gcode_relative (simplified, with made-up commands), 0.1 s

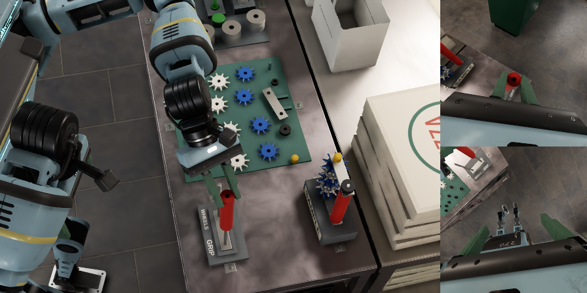R 336 -145 403, 0 0 -100, 0 -100 0, 110. L 562 -10 245, 46 -52 -72, -75 -67 0, 26. Base. Camera 658 -548 1334, -10 51 -86, 98 21 0

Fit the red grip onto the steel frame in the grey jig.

T2 G91 G1 X-0.1 Y0.1 Z-19.9 A0.0 B0.0 C0.0 S0.1
